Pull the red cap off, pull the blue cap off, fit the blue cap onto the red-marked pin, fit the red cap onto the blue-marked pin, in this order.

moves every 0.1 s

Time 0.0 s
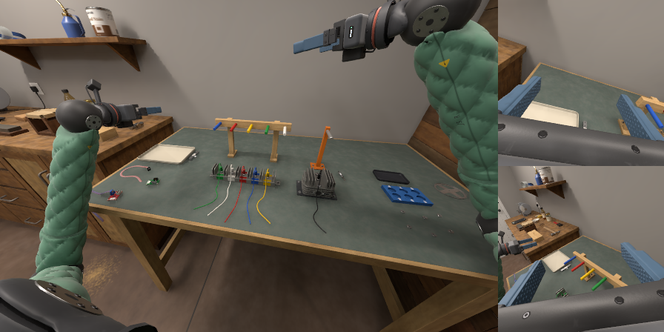C533 R538498378434519573573496568110e651582307 L404546412524517596597488478110e355644307

R501499498 L501498498
R501497498 L500496499
R501492498e498497501 L500492499e501495500
R500487498e498491501 L501487498e501490500
R500482498e499486500 L501482498e501484499
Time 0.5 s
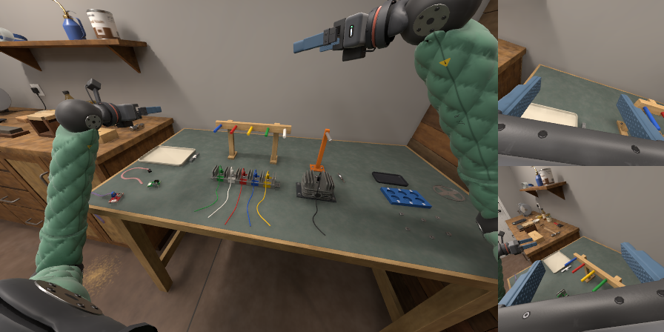C533 R538498378434519573573496568110e651582307 L404545411524517596597488478110e355645307

R501478498e499483501 L500478498e500480500
R501473498e498479502 L500472499e499476503
R501472498e498478502 L501472499e499475504
R501475499e498480502 L501475499e500477502
R501477499e498481501 L500476498e500479501
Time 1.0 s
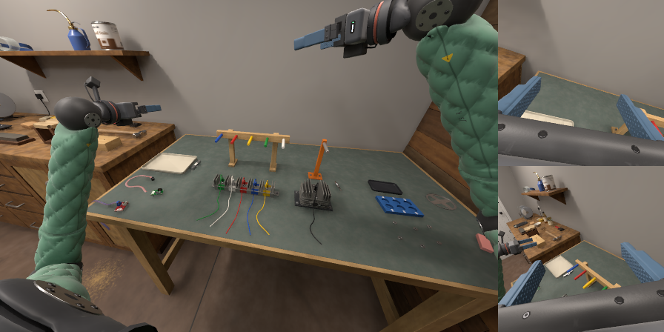C533 R538497378434519573573496568110e651581307 L404544412524517596597488478110e355644308

R501478498e498482501 L500477498e501480500
R501479498e499483501 L501478498e501480500
R500477498e498482501 L501477499e501479501
R500477498e498481501 L500476499e500479501
R501479498e499483501 L500478498e501481500
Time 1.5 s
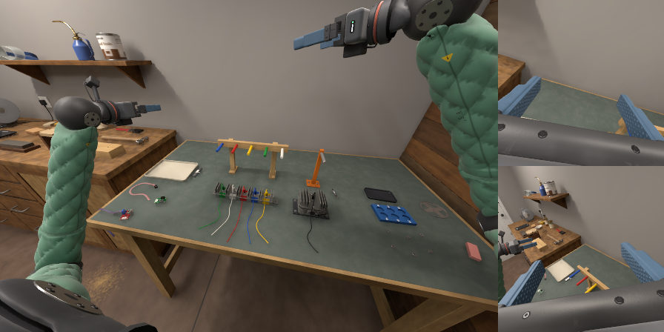C533 R538497378434519573573496568110e651581307 L404544412524517596597488478110e355644308

R501479498e499483501 L501478498e501480500
R501478498e498483501 L501478498e501480500
R501478498e498482501 L501478498e501480500
R501477498e498482501 L500477498e501480500
R501477498e498482501 L500477499e501479500
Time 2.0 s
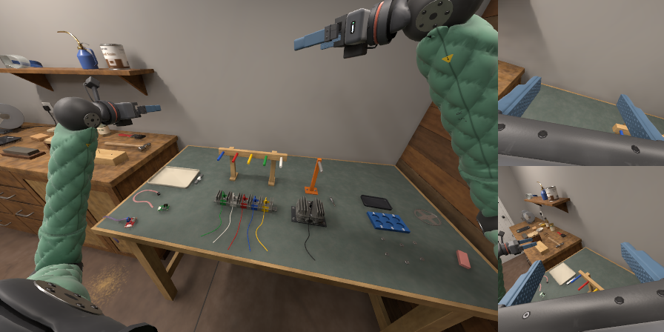C533 R538497378434519573573496568110e651582307 L404544411524517596597488478110e355644308

R500476498e498480501 L500475499e500477501
R500478498e499482501 L501477498e500479501
R501478498e498483501 L501478498e501480501
R501482498e499486500 L501482498e503484498
R501488498e499491499 L501487498e503489497
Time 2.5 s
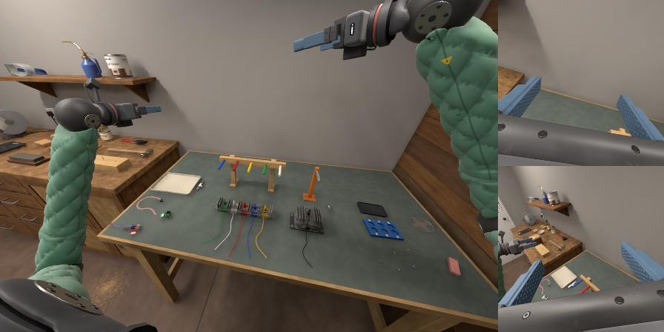C533 R538498378434519573573496568110e651582307 L404545411524517596597488478110e355645307

hold
hold
hold
hold
R501497498
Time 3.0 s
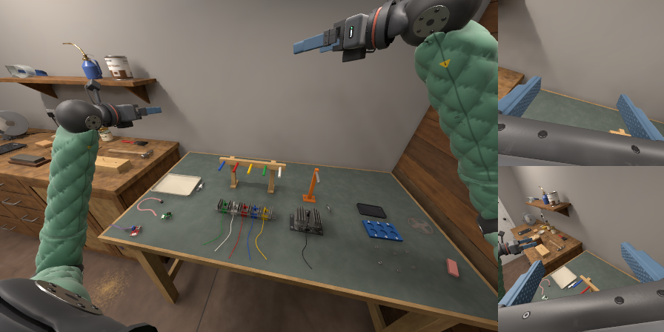C533 R538499378434519573573496568110e651582306 L404546411524517596597488478110e355644306

hold
L501497498
L504498499
L509499501500501500500
L514500502499502500500
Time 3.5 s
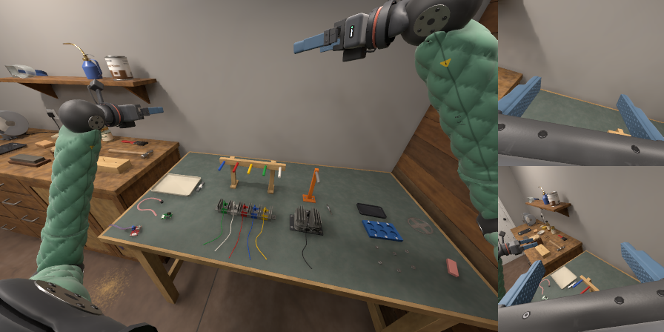C533 R539498378434519573573496568110e652582306 L406546412525517595597488477110e356644307

L519501502498502500500
L523502503498502500500
L528503503498503499500
L532503503498504499500
L537504503497504500500
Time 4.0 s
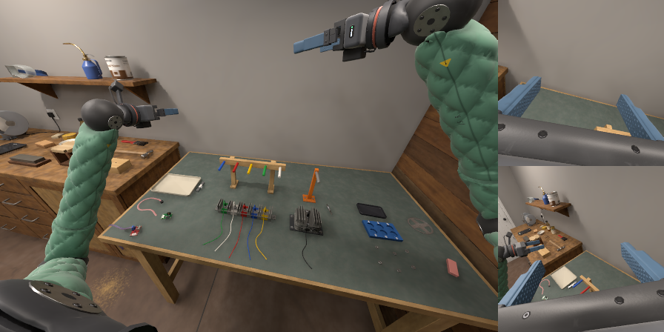C533 R538498378434519573573496568110e651582306 L420548415530521593595486473110e356641312

L540506502496504500500
L543508501496504500500
L546509501496505500500
L548510499496505501500e508491519
L549512497495504501500e506488520
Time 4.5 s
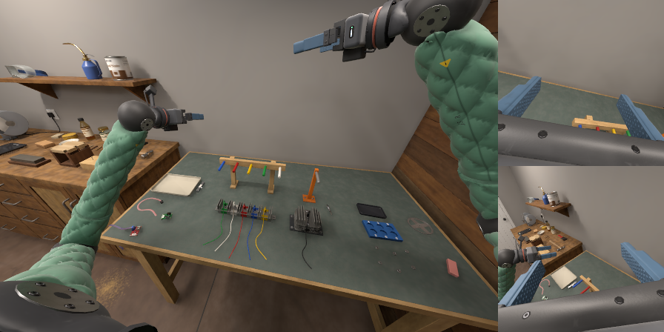C533 R538499378434519573573496568110e651582306 L444555416537529589593484467110e359636321

L548514496495504501500e505487519
L549517494495504501500e505487519
R500498498 L549518492495504502500e506486520
L548520490495504502500e506485520
L547522488494504502500e505484519
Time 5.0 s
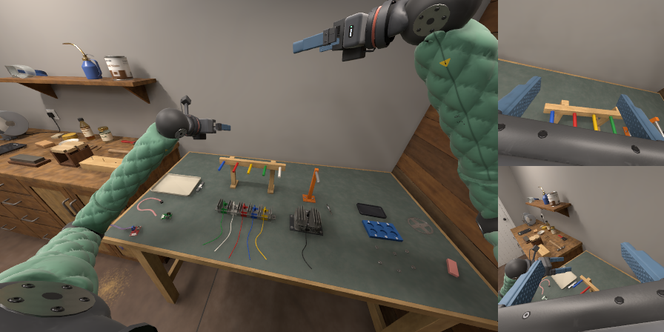C533 R538498378434519573573496568110e651581306 L471565413541538583591483463110e361628332

L543524486494503503500e505484518
L540526485494502503500e505483517
L537528484494502503500e504483516
L533529483495502504500e503483515
L529531482495501504500e503483514
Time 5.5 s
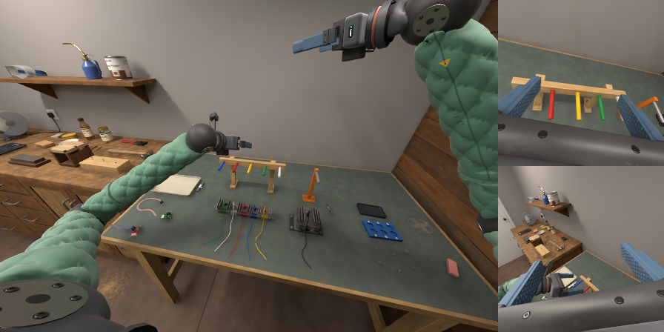C533 R538498378434519573573496568110e651581306 L490581405540549577591485462110e362618340

L525532483494500504500e504482514
L520533483494500504500e502483511
L516533482495499505500e501483511
L513533482495499505500e501483510
L509532483496499504500e501483508
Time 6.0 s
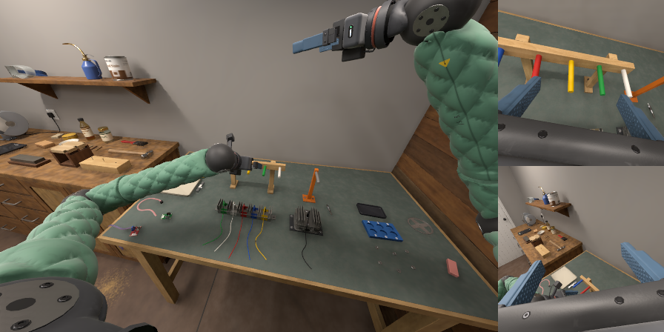C533 R538499378434519573573496568110e651581306 L499599398535559573593489465110e362608346

L505531484496498504500e500484507
L502530484496497504500e499486507
L500528485496497504500e500486507
L497527486496498504500e499486505
L495525487497498504500e499487504
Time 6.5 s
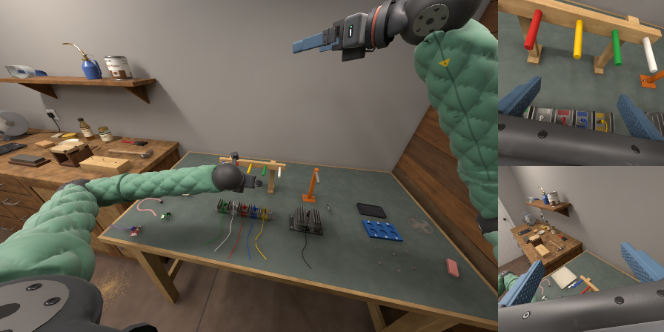C533 R538498378434519573573496568110e651581306 L499617389526566570595494470110e361599349

L494523487498497504500e499489504
L493520489498497503500e500490503
L493519490497497503500e499490503
L493517490498497503500e499492503
L493513492499498502500e500492502
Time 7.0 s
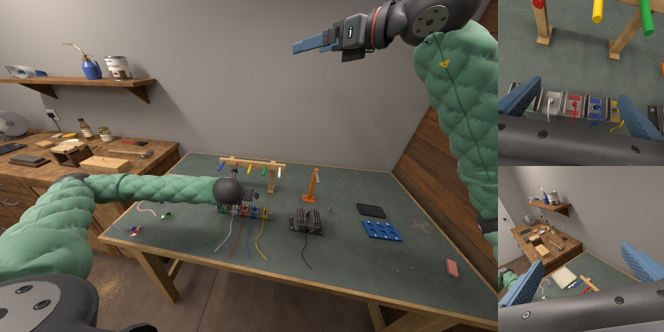C533 R538499378434519573573496568110e651582306 L495629384519570569597498475110e360593350

L493512492498498502500e499493502
L494509494e500497500
L496507495499499501500e501497501
L497504496500499501500e502498502
L498502497500499501500e502499502
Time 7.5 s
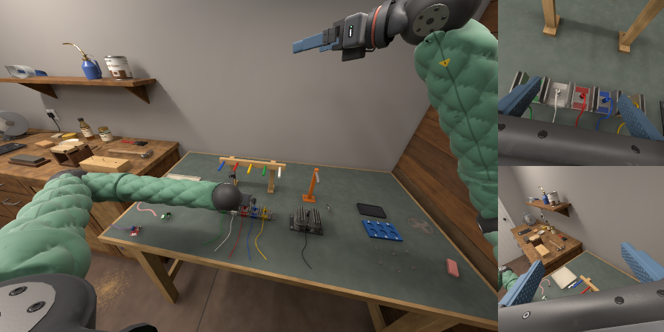C533 R538498378434519573573496568110e651581306 L493633382516571569597500478110e359590350

hold
hold
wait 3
L501497498
L501497497
hold
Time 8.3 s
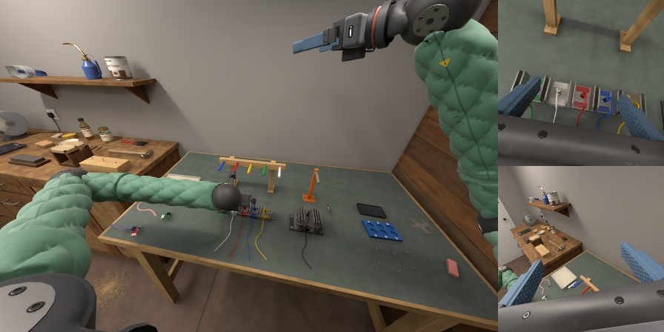C533 R538499378434519573573496568110e651581306 L492633382515571568598500478110e359590351

hold
L504501503500500500460
L508503506500500500460
L509505507500499500460
L507505506500499500460
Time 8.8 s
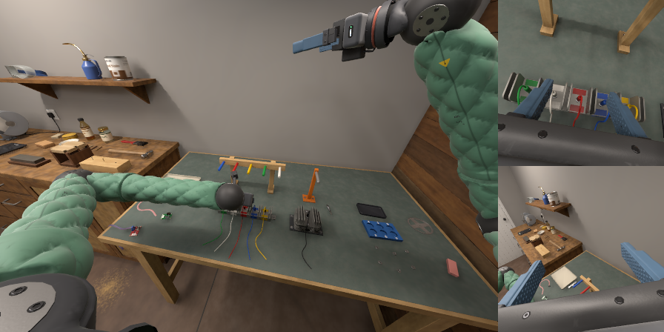C533 R538499378434519573573496568110e651581306 L495635384515571568598500479070e361591352

L505506505500499500460
L504506503500499500462
L503506501
L502506500
L501506499
